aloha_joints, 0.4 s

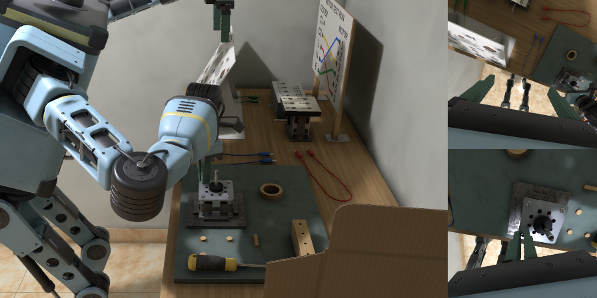R joints 82 58 -62 128 77 -99 50, 392 -254 100, 1 1 -100, 25 -97 -1, 7. L joints 129 13 -71 80 -78 114 -108, 483 47 376, 0 0 -100, 0 -100 0, 110. Torso joints 437. Base. Camera 232 -1248 734, 18 86 -48, 98 -19 3
[2.250, 0.234, -1.238, 1.404, -1.353, 1.995, -1.879, 1.00, 1.425, 1.006, -1.080, 2.227, 1.343, -1.733, 0.874, 0.07, 0.437, 0.000, 0.000, 0.000]

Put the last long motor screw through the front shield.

[2.253, 0.233, -1.236, 1.405, -1.352, 1.996, -1.876, 1.00, 1.391, 1.002, -1.036, 2.230, 1.344, -1.756, 1.753, 0.00, 0.436, 0.000, 0.000, 0.000]
